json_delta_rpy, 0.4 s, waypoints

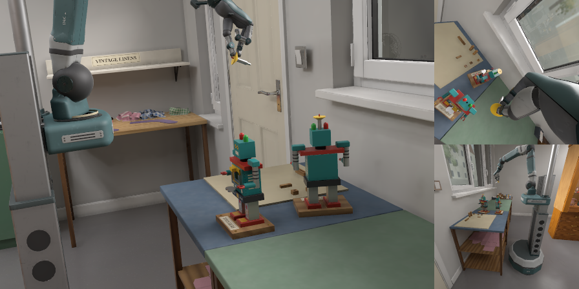R 481 -243 500, -20 -24 -95, 98 -8 -19, 0, tips 15 36 125, 17 52 126, 6 44 65. Base. Camera -36 -1516 557, 32 92 -22, 94 -34 -8

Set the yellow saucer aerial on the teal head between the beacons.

{"arm": {"position": {"x": 6.1, "y": -4.6, "z": -60.8}, "rotation": {"roll": 13.5, "pitch": 20.5, "yaw": -9.5}, "thumb": {"thumb_x": 0.9, "thumb_y": 8.2, "thumb_z": -2.8}, "index": {"index_x": 0.1, "index_y": -1.5, "index_z": -1.1}, "middle": {"middle_x": 0.0, "middle_y": 0.0, "middle_z": -0.1}}}
